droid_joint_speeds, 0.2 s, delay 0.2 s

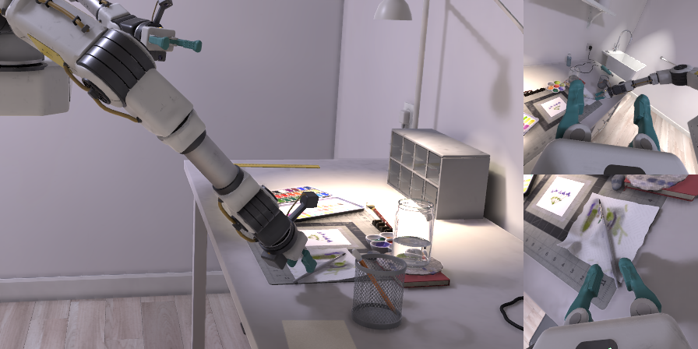R joints 55 104 45 69 9 15 69, 558 -246 39, 57 46 -68, 63 -78 -1, 24. L joints 94 69 68 147 66 26 21, 378 86 397, 53 -85 -7, -84 -53 9, 72. Torso joints 783. Camera 188 -1420 505, 23 94 -24, 97 -23 4

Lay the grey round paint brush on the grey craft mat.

[0.40, -0.57, 0.00, 0.75, 0.08, -0.10, 0.06, 0.00, 0.00, 0.00, 0.00, 0.00, 0.00, 0.00, 0.00, 0.00, 0.000]
